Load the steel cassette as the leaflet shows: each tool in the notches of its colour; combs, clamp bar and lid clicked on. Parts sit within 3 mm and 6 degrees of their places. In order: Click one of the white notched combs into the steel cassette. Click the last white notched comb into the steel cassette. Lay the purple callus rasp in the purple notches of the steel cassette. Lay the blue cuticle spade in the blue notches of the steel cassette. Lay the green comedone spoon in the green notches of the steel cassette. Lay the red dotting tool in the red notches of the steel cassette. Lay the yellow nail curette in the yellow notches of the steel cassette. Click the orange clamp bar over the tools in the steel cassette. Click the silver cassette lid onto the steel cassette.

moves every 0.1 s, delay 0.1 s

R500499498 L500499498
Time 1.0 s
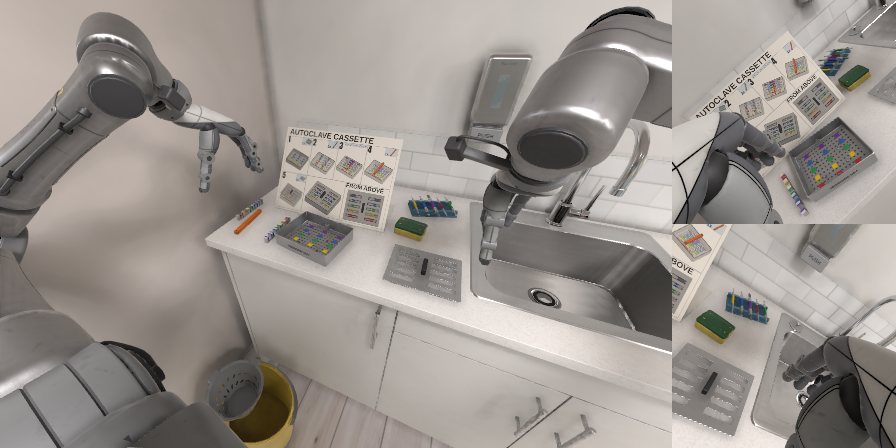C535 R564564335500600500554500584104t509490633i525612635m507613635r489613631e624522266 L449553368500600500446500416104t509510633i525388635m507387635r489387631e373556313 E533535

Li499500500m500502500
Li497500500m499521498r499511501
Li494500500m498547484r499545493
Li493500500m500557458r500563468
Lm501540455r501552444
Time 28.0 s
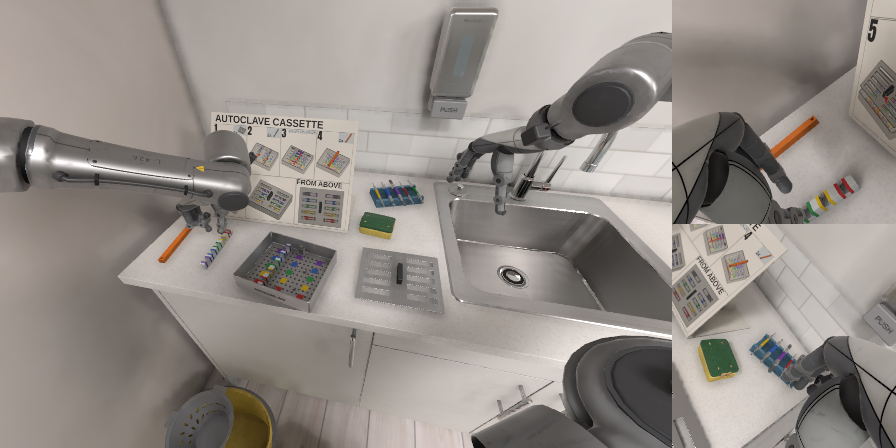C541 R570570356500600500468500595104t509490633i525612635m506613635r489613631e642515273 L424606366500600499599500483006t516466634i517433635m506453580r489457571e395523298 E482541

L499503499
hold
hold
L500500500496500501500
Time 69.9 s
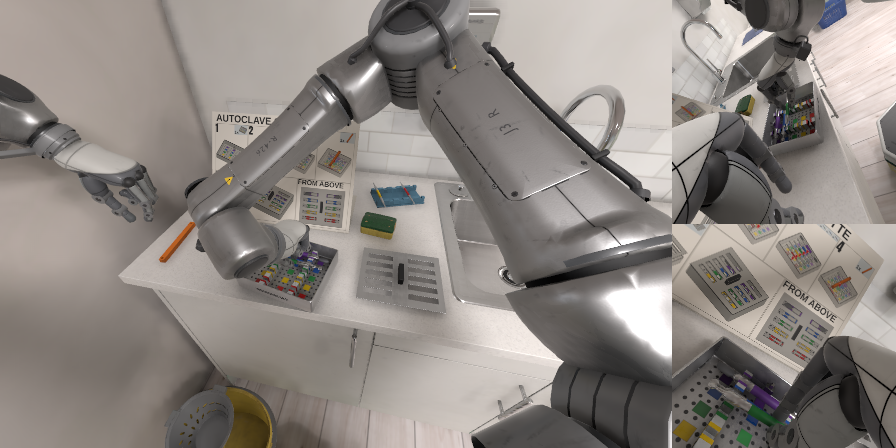C541 R477608344506599515534484593000t517540634i518560635m507549568r489546561e527509338 L402580347500600500400500492007t516466634i517433635m507453580r489457571e370510265 E482541

hold
hold
hold
R501502500500501501500
R501505501501502503500
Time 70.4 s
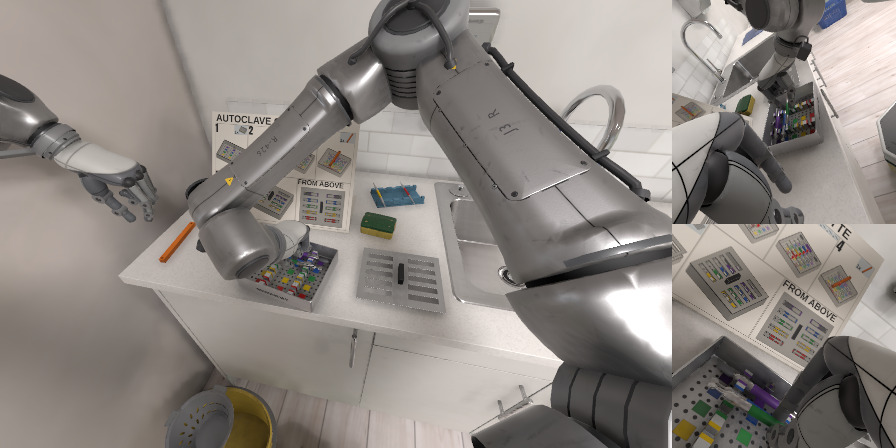C541 R477608344505599515534484593000t517540634i518560635m507549568r489546561e527509339 L403580347500600500400500492007t516466634i517433635m507453580r489457571e370510265 E482541

R501510501501502503500
R501513501
R501512500
R501509499
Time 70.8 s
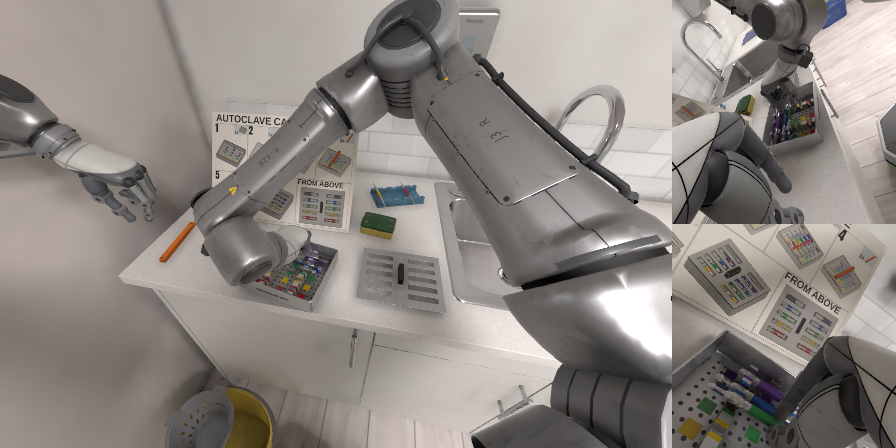C541 R477613344503599516536484592000t517540634i518560635m507549568r489546561e525513340 L402580347500600500400500492007t516466634i517433635m507453580r489457571e370510265 E482541

R501506499
R501504499
hold
hold
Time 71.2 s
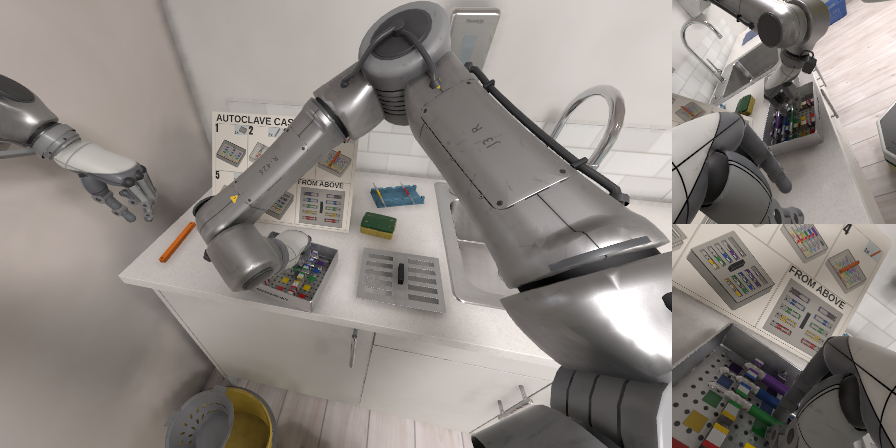C541 R477615344503599516536484592000t517540634i518560635m507549568r489546561e525515340 L403580347500600500400500492007t516466634i517433635m507453580r489457571e370510265 E482541

hold
R501500499t501506498i501494498
Rt500501500i500499500
Rt500499500i500501500
hold
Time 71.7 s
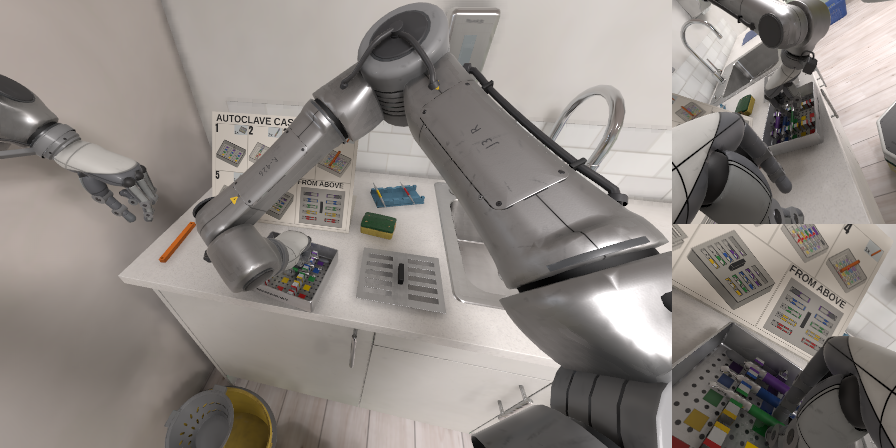C541 R477616344503599516536484592000t517539634i518561636m507549568r489546561e524515340 L403580347500600500400500492007t516466634i517433635m507453580r489457571e370510265 E482541

Rt500499500i500501500
R502498499i500501500
R501491498t500499500i500502500
R501482497m500500502r500499503
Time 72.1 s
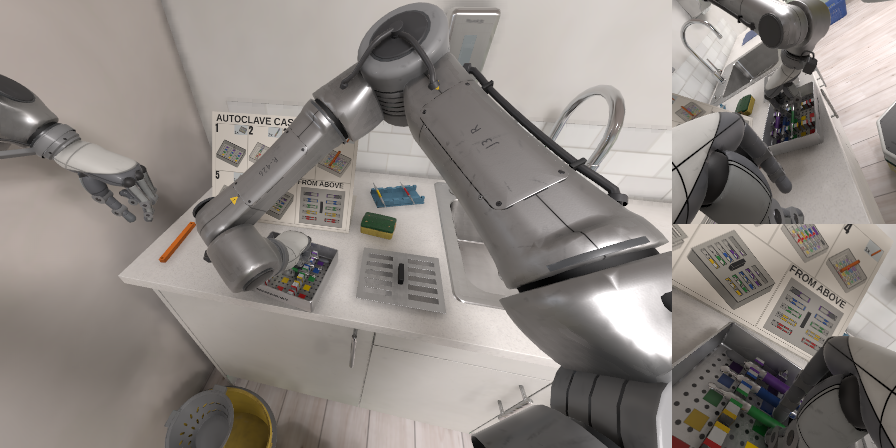C541 R477615344503599516536484592001t516538634i518562636m507549568r489546561e525514340 L403580347500600500400500492007t516466634i517433635m507453580r489457571e370510265 E482541

R505473497500501500500i499502500m500501504r500499506e509481495
R511471496500502500500m500500506r500499506e514478495
R523478493499504501500m500498508r500499506
R537490490498507501500r500499505
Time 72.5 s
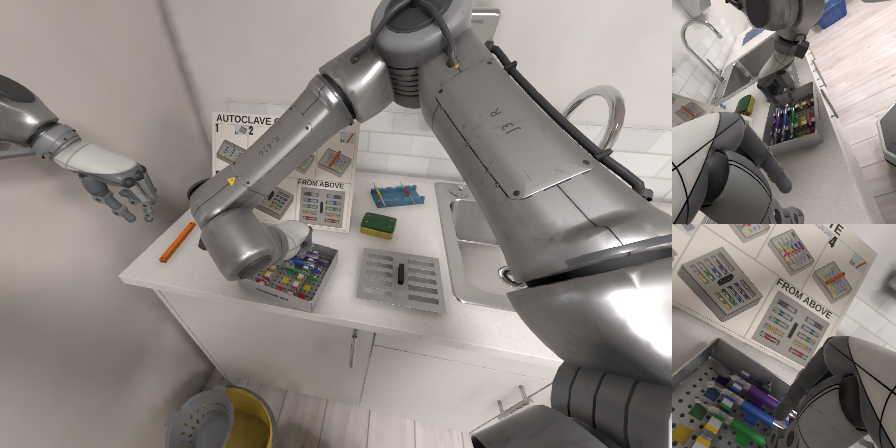C541 R480605343503599516538484591003t516537634i517564636m507549573r489544567e531506338 L403580347500600500400500492007t516466634i517433635m507453580r489457571e371510265 E482541

R551497490498510501500t500499500m500499504
R561500491497512500500m500500502
R566500494497513500500m500500502
R567500498497515501500e556498502
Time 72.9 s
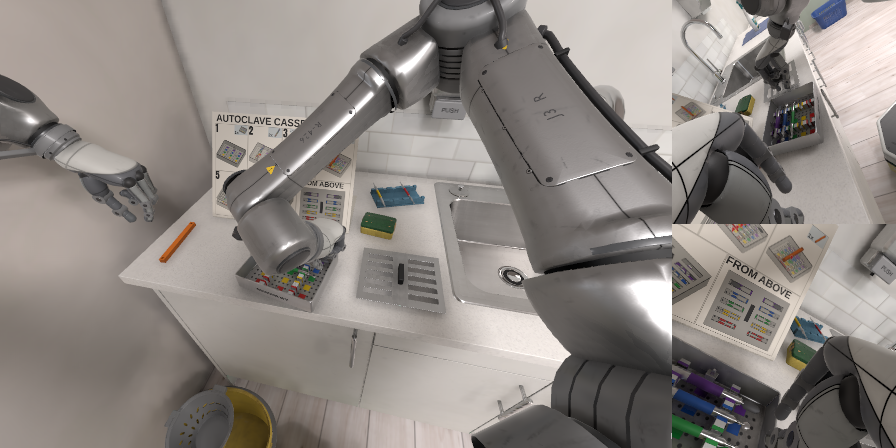C541 R501604339503599512551488585003t516536634i517564636m507547579r489544571e549504340 L403580347500600500400500492007t516466634i517433635m507453580r489457571e370510265 E482541

R567500506497516501500e561499497
R566501514497517501500
R563501523497517501500
R559500531497517501500
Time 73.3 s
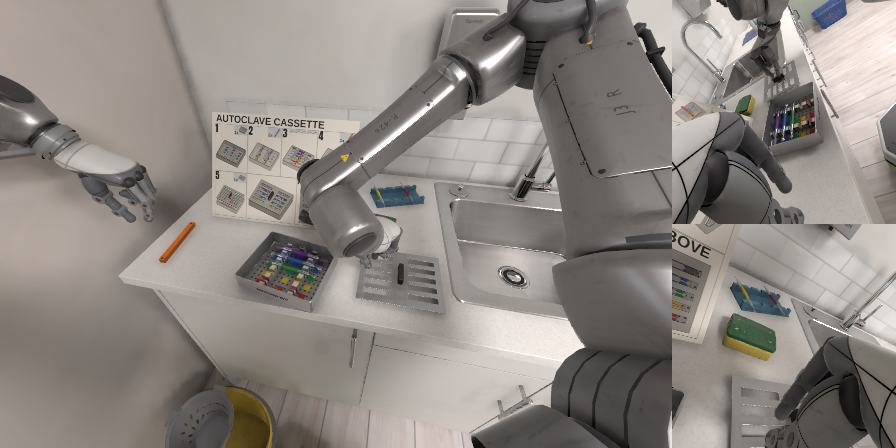C541 R528604344503600507569493572003t516536634i517564636m507547580r489544571e577504338 L402580347500600500400500492007t516466634i517433635m507453580r489457571e370510265 E482541

R553500541497517501500
R546500548498517502500e542508485
R539500554498516502500
R532499558499515502500
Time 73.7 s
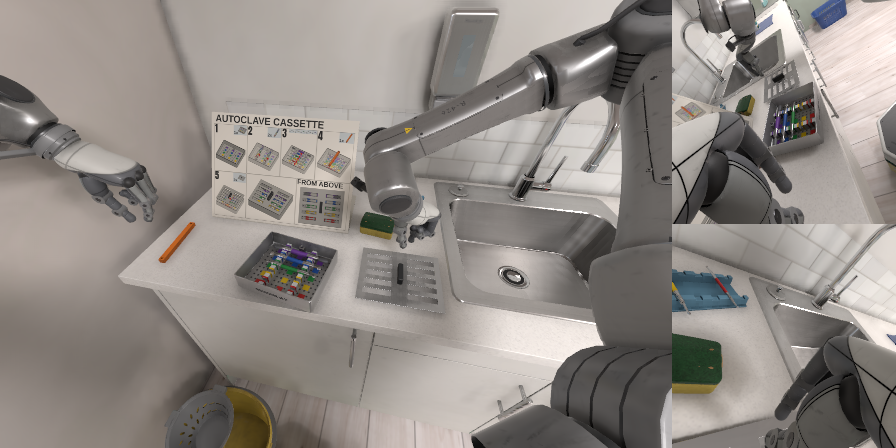C541 R548604361501600502585498553003t516536634i517564636m507547580r489544571e596507332 L402579347500600500400500492007t516466634i517433635m507453580r489457571e370510265 E482541

R526499561499514502500
R520499563500514502500
R516500564500513502500
R512499564500511502500e475516520
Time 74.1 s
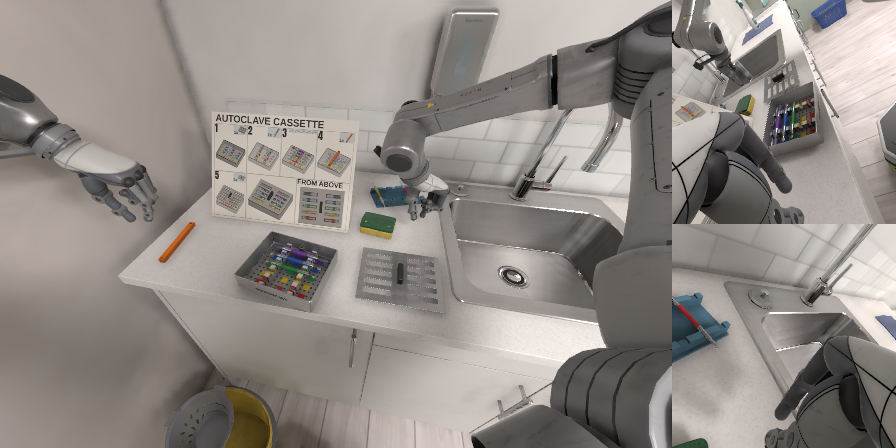C541 R557604387498600499594502535003t516536634i517564636m507547580r489544571e596513335 L402579347500600500400500492007t516466634i517433635m507453580r489457571e370510265 E482541

R508499564501510501500
R505499562501510501500
R502502552501508502500
R501505539502506501500
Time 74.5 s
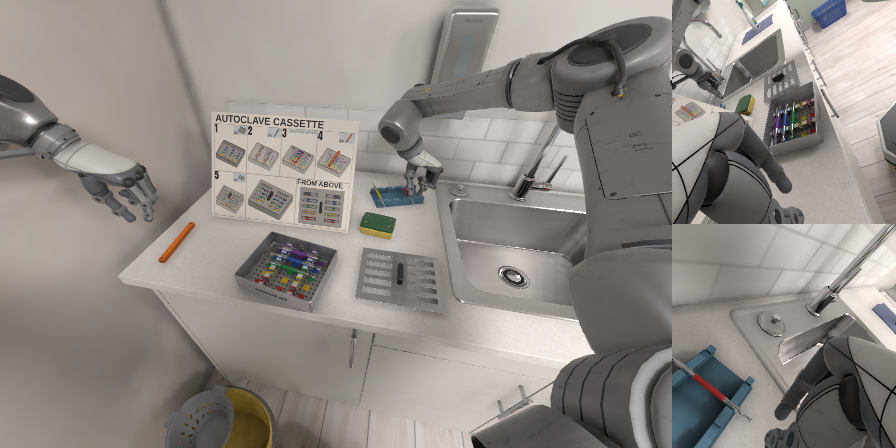C541 R561604413495600497598505520003t516536634i517564636m507547580r489544571e583522343 L402580346500600500400500492007t516466634i517433635m507453580r489457571e370510265 E482541

R500508524
R499510511502501500500
hold
hold
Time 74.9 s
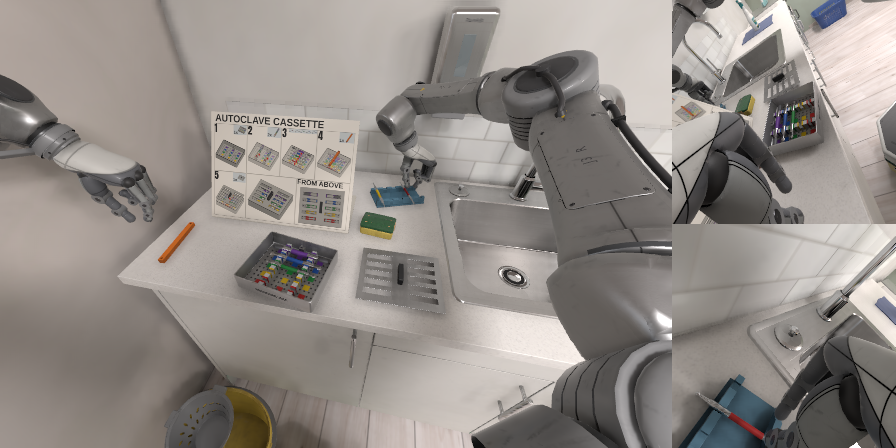C541 R561608422494600498599506516003t516536634i517564636m507547580r489544571e578527346 L402580346500600500400500492007t516466634i517433635m507453580r489457571e370510264 E482541

R500499499501500500500
hold
R499501499
R498505500
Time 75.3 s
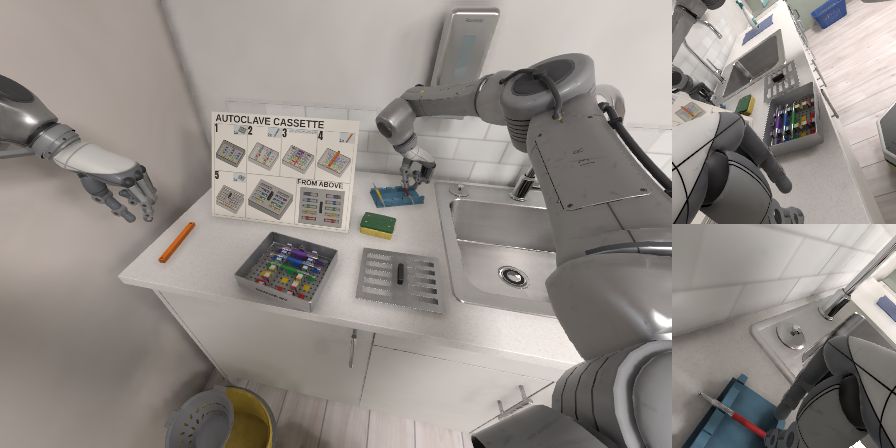C541 R561608423494600499599506516003t516536634i517564636m507547580r489544571e578527346 L402580346500600500400500492007t516466634i517433635m507453580r489457571e370510265 E482541

R498511500
R498514500
R499514499501499499500
R500510499
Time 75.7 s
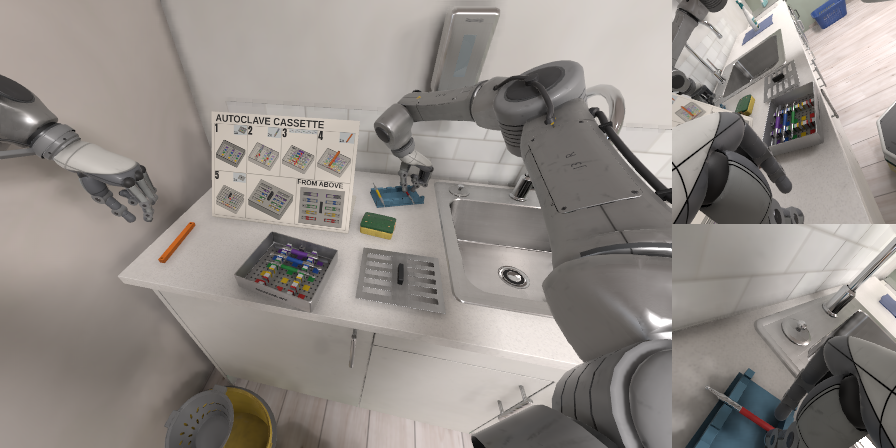C541 R560613423494600499599506516003t516536634i517564636m507547580r489544571e577531347 L402580346500600500400500492007t516466634i517433635m507453580r489457571e370510265 E482541

R500506499500500500500
hold
R500500498
hold
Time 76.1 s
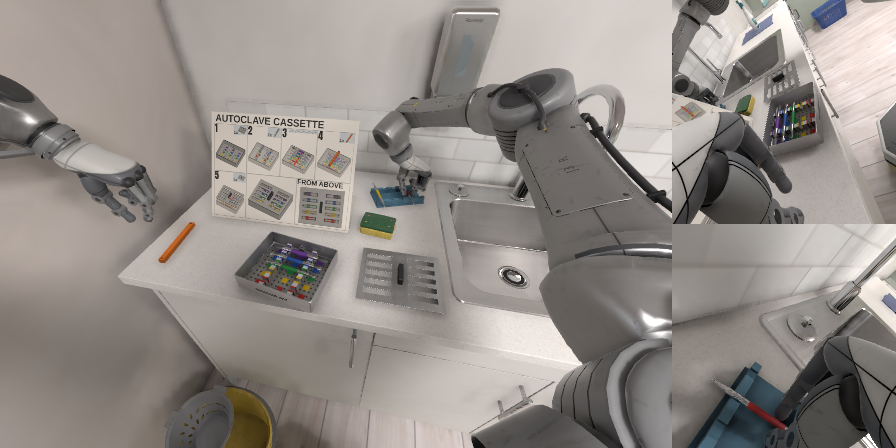C541 R560615423495600499599505516003t516536634i517564636m507547580r489544571e576532347 L402580346500600500400500492007t516466634i517433635m507453580r489457571e370510264 E482541

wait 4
R500499498
hold
hold
hold
Rt500503500i500496500
Rt501505500i501494500
Ri501494500
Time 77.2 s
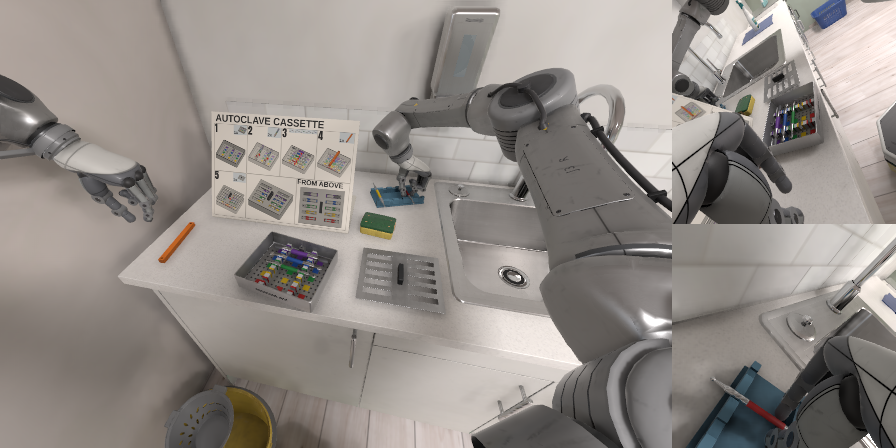C541 R560615423495600499599505516001t516538634i517562636m507547580r489544571e576532347 L402580346500600500400500492007t516466634i517433635m507453580r489457571e370510265 E482541

Rt501504500i501494499
Rt500501500i500497499
Rt500505498i501494497m500500499r500500499
Rt501510496i502490496m500500497r500500497
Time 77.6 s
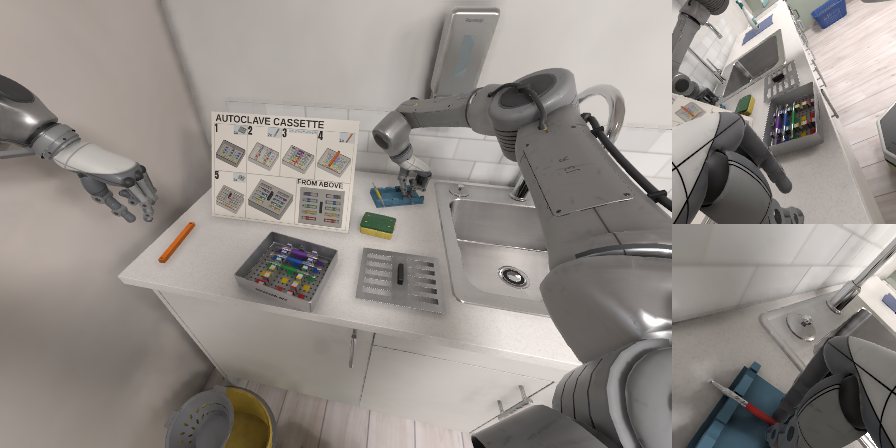C541 R560615423495600499599505516000t517540635i517559636m507547580r489544571e576532347 L402580346500600500400500492007t516466634i517433635m507453580r489457571e370510265 E482541

Rt501512496i502488496m500500496
R500494499t501511496r500500497
R500486498t501510497m500500497r500500497
R500476496t501510497m500500497r500500497
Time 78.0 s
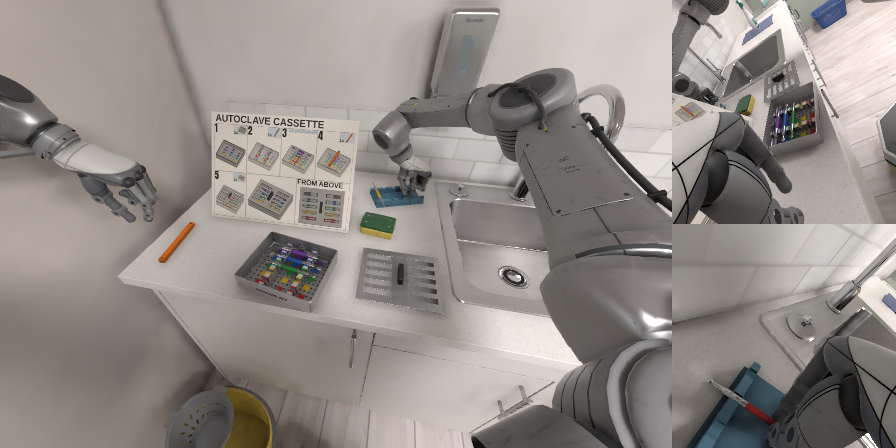C541 R560614423495600499599505516000t517541634i518558636m507547576r489544567e577530347 L402580346500600500400500492007t516466634i517433635m507453580r489457571e370510264 E482541

R501469491500499500500t501510497m500500497r500501497
R501473480500497501500t501511496i502490496m500500497r500501497
R499484465500495502500
R498494450499493502500t501511496m500500497r500501497e530478482
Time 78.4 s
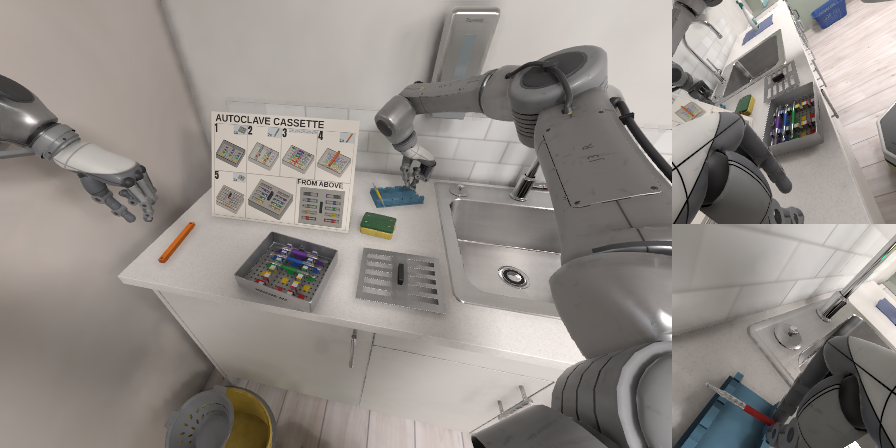C541 R560604417494600500598506519000t517541634i518557635m507547572r489545563e585521342 L402580346500600500400500492007t516466634i517433635m507453580r489457571e370510264 E482541

R496498438499491503500e533479479
R494499432498490503500e534482477
R491499431497489504500t501511496m500501498r500501499e530487478
R487500432497488504500
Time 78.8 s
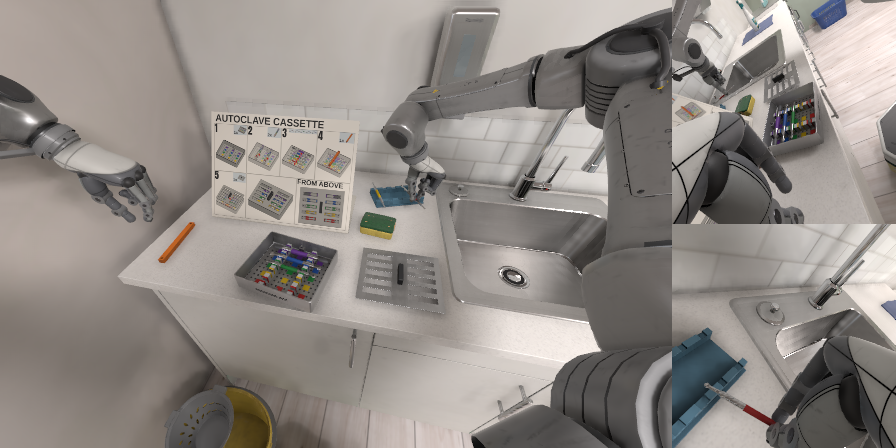C541 R558603392490600498594510532000t517541634i518557635m507547569r489546561e599513332 L402580346500600500400500492007t516466634i517433635m507453580r489457571e370510265 E482541

R483501432497487504500
R479500434496487504500
R474500436496486504500
R468499439496485504500e494493501
